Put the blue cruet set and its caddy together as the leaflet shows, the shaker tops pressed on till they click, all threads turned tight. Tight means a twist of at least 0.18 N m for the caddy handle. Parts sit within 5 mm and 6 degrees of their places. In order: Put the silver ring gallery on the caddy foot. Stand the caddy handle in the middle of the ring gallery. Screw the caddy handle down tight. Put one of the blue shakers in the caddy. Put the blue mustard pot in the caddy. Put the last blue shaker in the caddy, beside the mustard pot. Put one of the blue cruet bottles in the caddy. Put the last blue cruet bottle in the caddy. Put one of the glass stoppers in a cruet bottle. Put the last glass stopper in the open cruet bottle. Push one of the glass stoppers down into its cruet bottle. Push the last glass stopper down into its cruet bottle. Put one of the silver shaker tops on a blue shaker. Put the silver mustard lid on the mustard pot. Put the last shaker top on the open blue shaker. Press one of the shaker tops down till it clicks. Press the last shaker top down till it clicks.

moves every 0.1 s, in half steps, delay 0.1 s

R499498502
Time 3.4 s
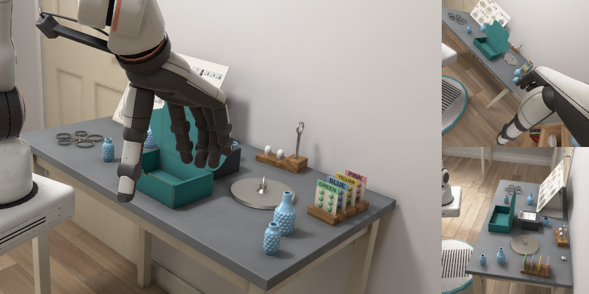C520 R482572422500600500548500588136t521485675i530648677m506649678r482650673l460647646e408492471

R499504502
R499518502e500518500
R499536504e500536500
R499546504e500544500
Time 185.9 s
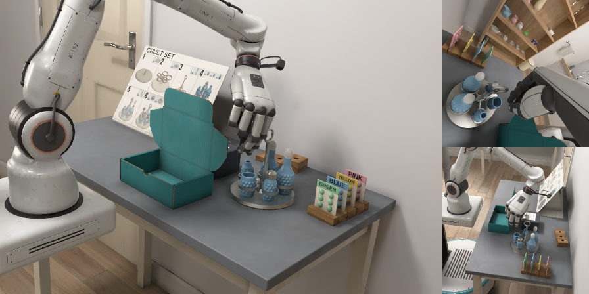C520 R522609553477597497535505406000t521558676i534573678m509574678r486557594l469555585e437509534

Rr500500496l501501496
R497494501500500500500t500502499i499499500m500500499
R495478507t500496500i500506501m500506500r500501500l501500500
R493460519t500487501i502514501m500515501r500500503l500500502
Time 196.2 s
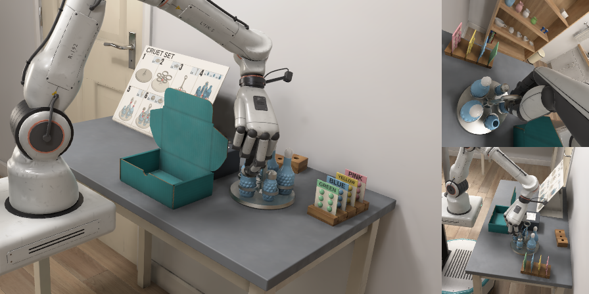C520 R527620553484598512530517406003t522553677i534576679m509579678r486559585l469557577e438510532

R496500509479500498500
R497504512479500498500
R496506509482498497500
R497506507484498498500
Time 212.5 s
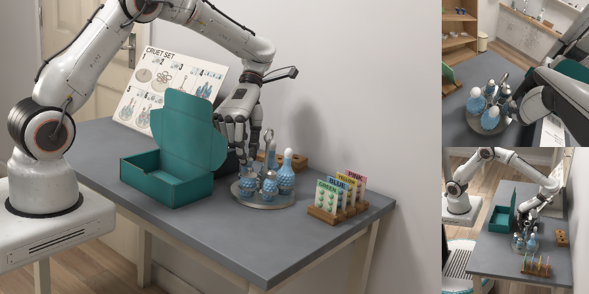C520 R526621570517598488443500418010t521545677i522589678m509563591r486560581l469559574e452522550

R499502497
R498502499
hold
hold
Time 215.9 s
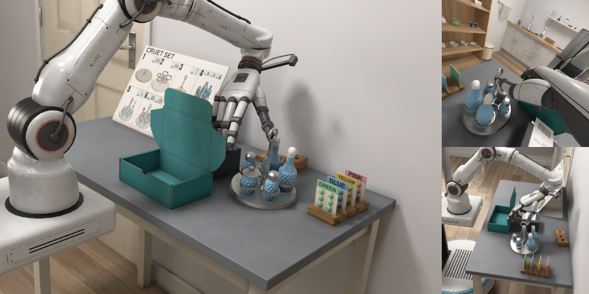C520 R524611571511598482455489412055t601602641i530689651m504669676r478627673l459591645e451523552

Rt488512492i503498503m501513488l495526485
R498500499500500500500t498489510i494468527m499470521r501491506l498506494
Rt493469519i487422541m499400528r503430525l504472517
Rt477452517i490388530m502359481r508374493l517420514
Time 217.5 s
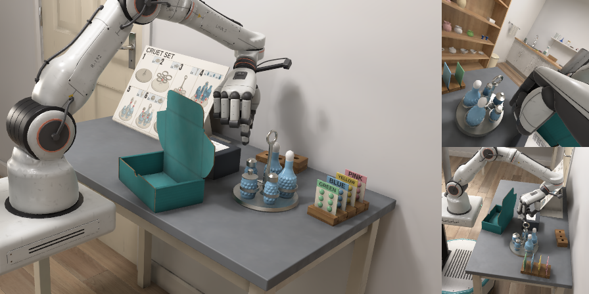C520 R522610571505595470475472407000t530563614i524568677m508562605r486557594l469555585e450524556

R499516497497496501500
R499504497500498500500
hold
hold
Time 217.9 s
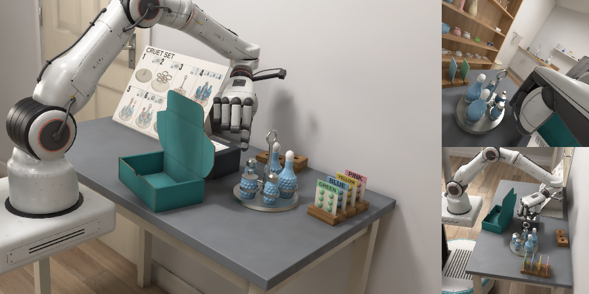C520 R522614571504594466481467407000t529563614i525568677m508562605r486557594l469555585e451526558

R511502494
R522508487
R525514486
R520516488
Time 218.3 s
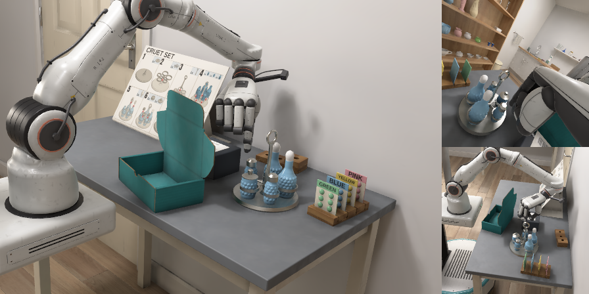C520 R525614570504594466481467407000t529563614i525568677m508562605r486557594l469555585e453527558

R512516492
R502516494
R500516496
R497516497i500498499
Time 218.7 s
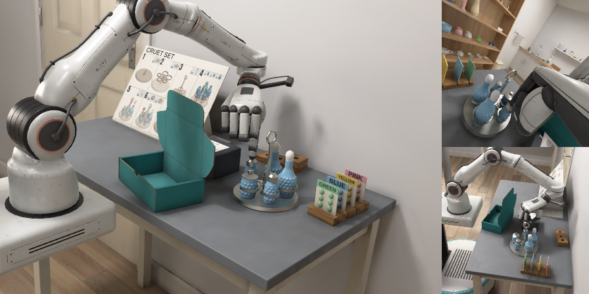C520 R528618568504594466481467407000t529563614i525568677m508562605r486557594l469555585e455529558

R497520497
R498524495
R498526495i500498500
R499522497i501496499
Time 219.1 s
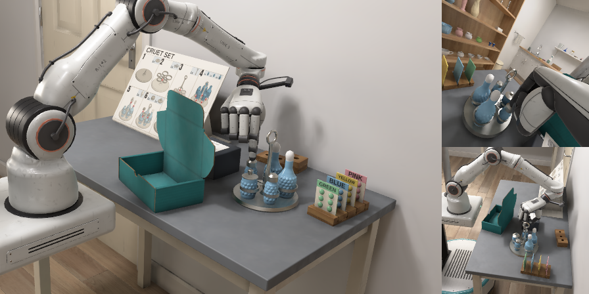C520 R528619568505594466481467407000t529563614i524569677m508562605r486557594l469555585e455529559

Ri501495499
Ri500497499
Ri500498499
R500524496
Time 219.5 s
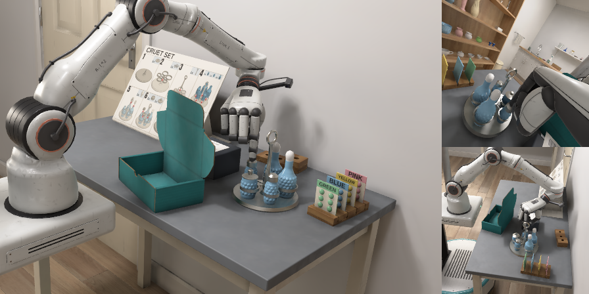C520 R528619568505594466481468407000t529563614i525567677m508562605r486557594l469555585e455529559

R500528496i500501500
R497530497
R497530497
Ri499502501
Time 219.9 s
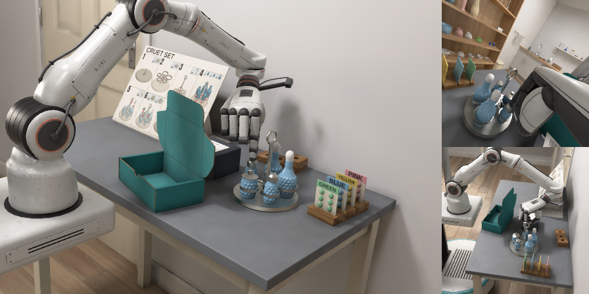C520 R528619568506594466480468407000t529562614i525567676m508562605r486557594l469555585e455529558

Ri499503501
hold
Ri500501500
R497528497
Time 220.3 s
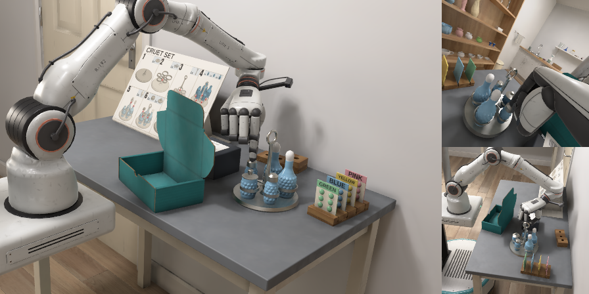C520 R528619568506594466481468407000t529562614i524568677m508562605r486557594l469555585e455529558

R497522497
R498514499i499503501
R498506499i499504501
R498500499
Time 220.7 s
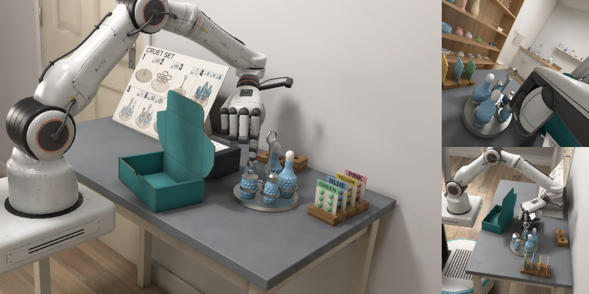C520 R528619568505594466481468407000t529562614i524567677m508562605r486557594l469555585e455529558

R498492499
R496482499
R497468497500498500500i499505502
R498450495500490500500i499503501
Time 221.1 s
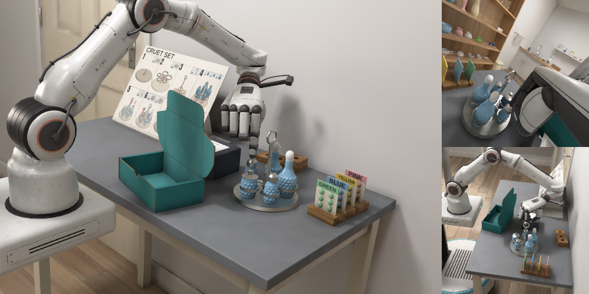C520 R528616568504594466481467407000t529562614i525567676m508562605r486557594l469555585e454529558

R496424488500474500500i500501500
R495406481500460500500
R495404474503450499500
R496406473503446499500i500499500
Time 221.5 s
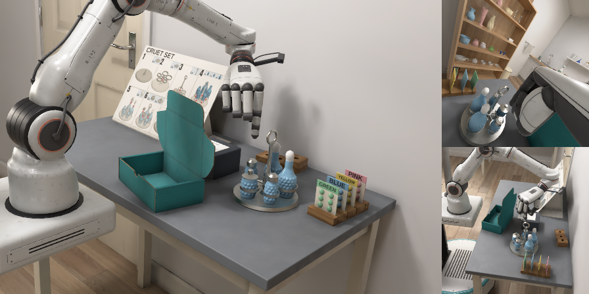C520 R528600565511594469503468405000t529563614i524568677m508562605r486557594l469555585e445519551

R496410471502444501500i500500501
R498416471504442501500
R504422467506440502500
R508426464507436505500
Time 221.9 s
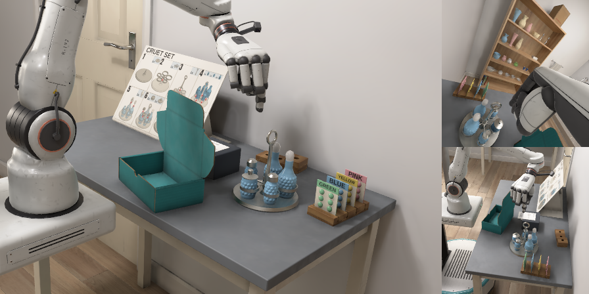C520 R528581560521596480544472415000t529563614i525567677m508562605r486557594l469555585e425506533

R514438465510434508500
R520452465511434511500
R527470470508434512500
R530486473507436509500
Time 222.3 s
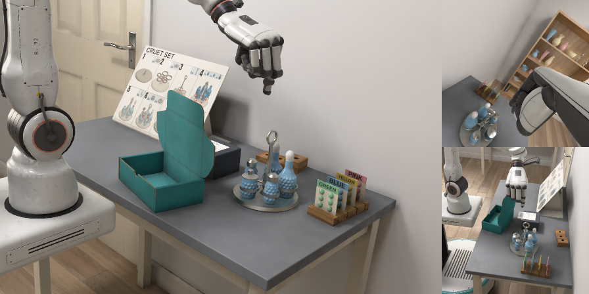C520 R532570554519598496581482445000t529563614i525567677m508562605r486557594l469555585e406503515

R531498476505440504500
R528504477503446499500
R525508480501450492500
R520512482502458490500
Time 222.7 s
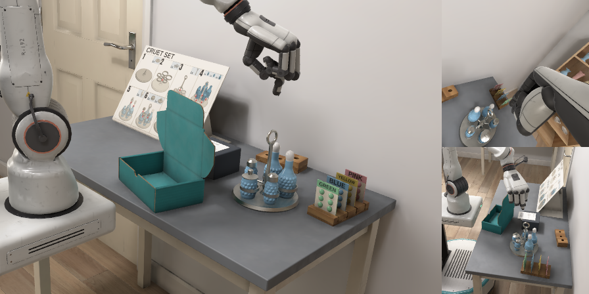C520 R538570550514599506598487485000t529563614i525567677m508562605r486557594l469555585e398503513

R517512485504464491500
R514514486504470491500
R511516487504474491500
R509518488504476491500
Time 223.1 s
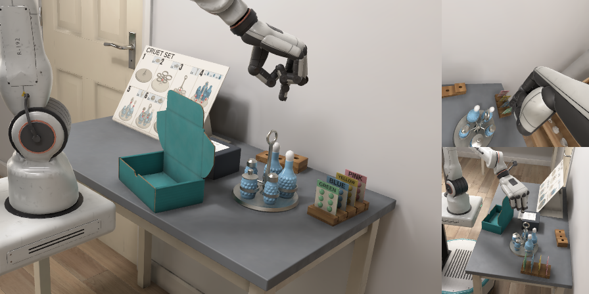C520 R541573547518598511597480511000t529563614i525567677m508562605r486557594l469555585e397503514

R508518490504478491500
R508520490505480493500
R506524491505480493500
R504528491503480493500
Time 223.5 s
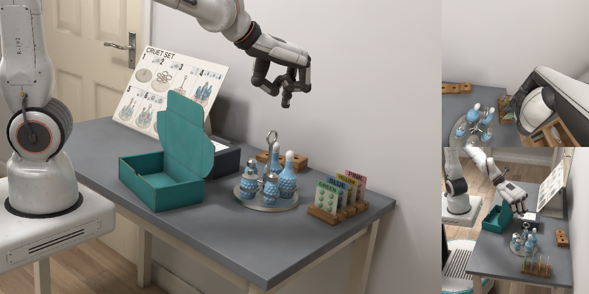C520 R543577545521596516593475526000t529563614i525567677m508562605r486557594l469555585e398503515

R503536488503478493500
R501546487505478493500
R499562487504480495500
R496588488504480495500
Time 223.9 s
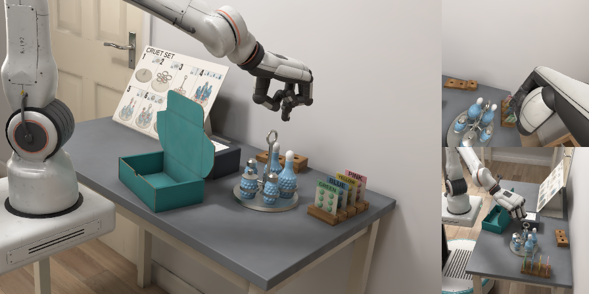C520 R543586543523595522587470540000t529563614i525567677m508562605r486557594l469555585e403503516

R495600491503484497500
R496600494501492498500
R497584497501496498500
R497564497
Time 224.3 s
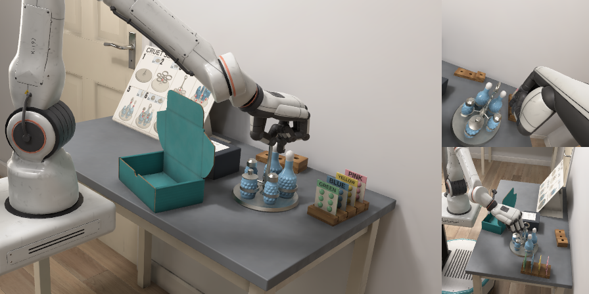C520 R542607541522594525582468548000t529563614i525567677m508562605r486557594l469555585e415503515

R498538499
R497516501
hold
hold
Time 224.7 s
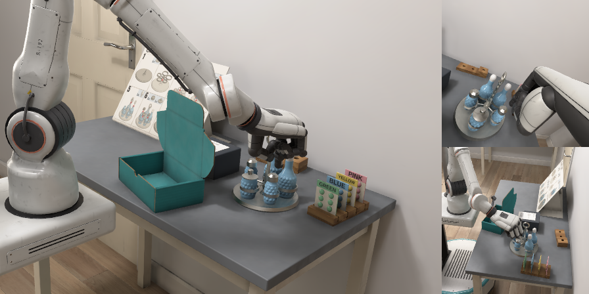C520 R542614541522594526581467548000t529563614i525567677m508562605r486557594l469555585e421504514

hold
hold
hold
R499498502
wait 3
R489508506
R480516512
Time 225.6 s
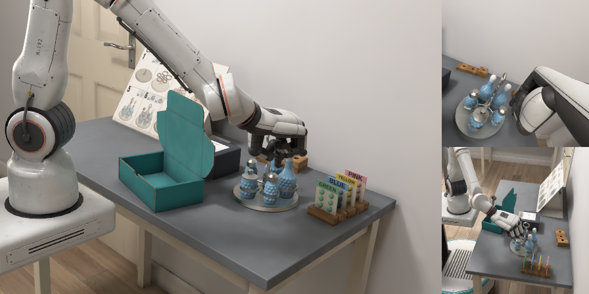C520 R542614541522594526581467548000t529563614i525567677m508562605r486557594l469555585e421504515

R484520509
R494520504
R500520500
R502518501
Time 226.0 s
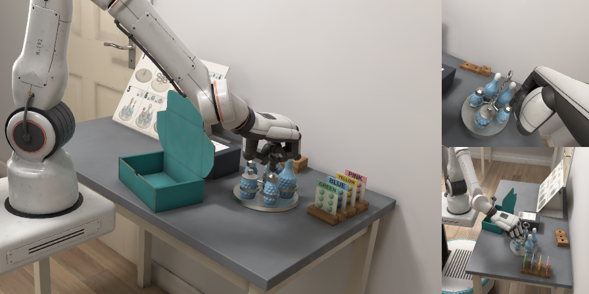C520 R539618543523594526581467548000t529563614i525567677m508562605r486557594l469555585e421504515

R501516503
R499520502
R499520502
hold
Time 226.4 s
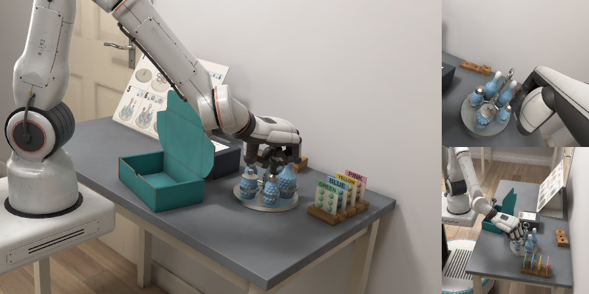C520 R540619543523594526581467548000t529562614i525567676m508562605r486557594l469555585e423504515

Ri499502501
hold
hold
R497524501
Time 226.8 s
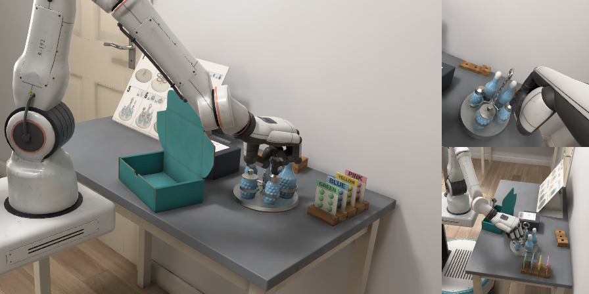C520 R540619544524594527581466548000t529563614i524569677m508562605r486557594l469555585e423504515

R497530503
R497532503
Ri500498499
hold
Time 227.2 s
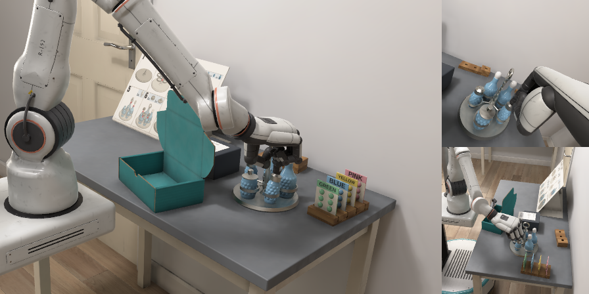C520 R540620544524593527581465547000t529563614i524572678m508562605r486557594l469555585e424504514

Ri500499500
Ri501495499
Ri501493498
R496526500i501493498
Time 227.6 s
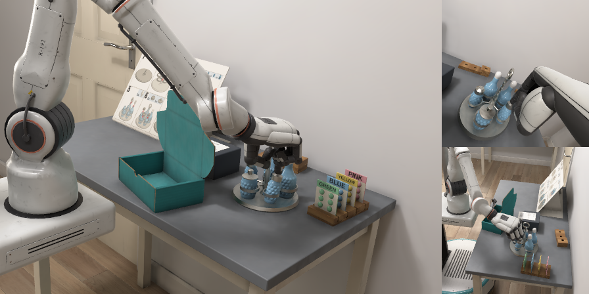C520 R540620544524593527581465547000t529563614i523575679m508562605r486557594l469555585e424504514

R494518500i501492497
R494512500
R494504500
R496498499
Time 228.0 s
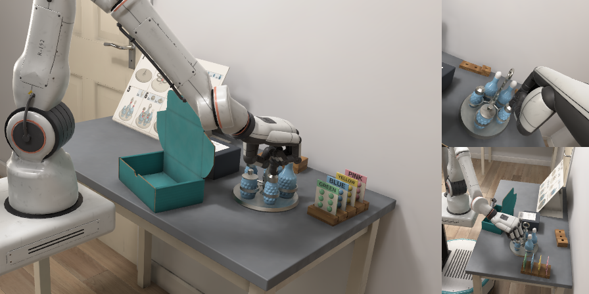C520 R540619543524594527581466548000t529563614i525566676m508562605r486557594l469555585e423504515

R498490499
R502482494
R507474488i500500501
R508478486i500502501
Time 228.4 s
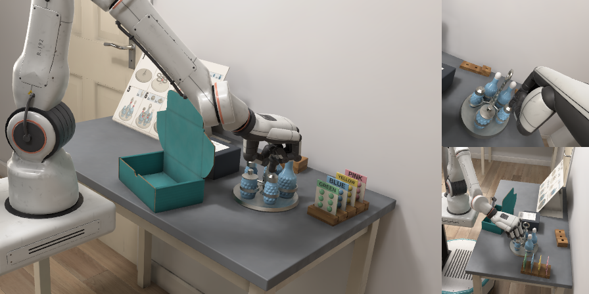C520 R540617543523594526581467548000t529563614i525564675m508562605r486557594l469555585e421504515

R503488493i499504501
hold
Ri499502501
hold
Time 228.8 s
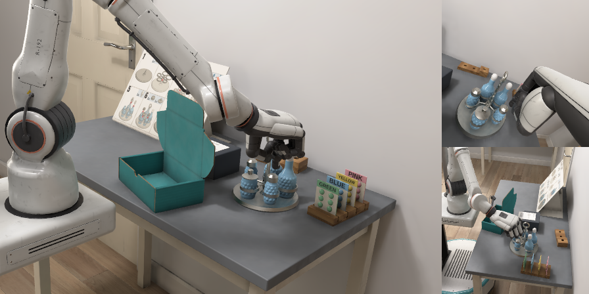C520 R541615541522594526582467548000t529562614i525565676m508562605r486557594l469555585e420504515

R500488500i500503501
R498470499
R494448498497500503500
R488428493491500505500
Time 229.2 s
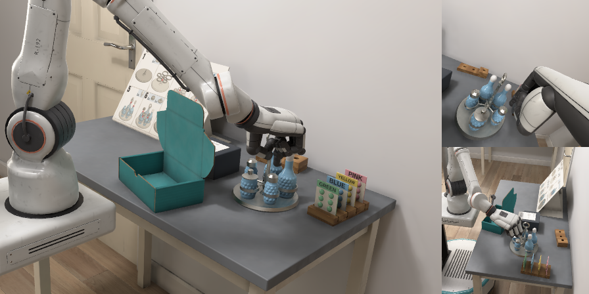C520 R541612541522594526581467548000t529563614i525568677m508562605r486557594l469555585e418503515

R478412491486502508500
R462406492482502508500
R455408493480502512500
R453418494482500519500
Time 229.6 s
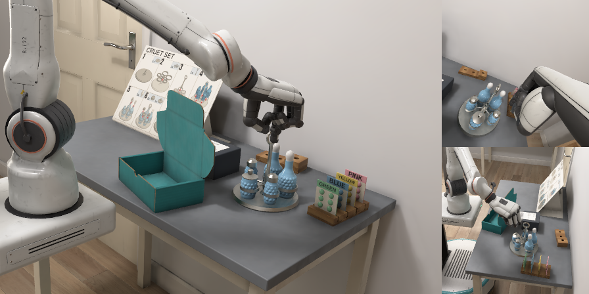C520 R536594539519597517583475549000t529563614i525568677m508562605r486557594l469555585e404503516

R457430494483500521500
R459434495483502521500
R461440495486502518500
R472456495490500513500
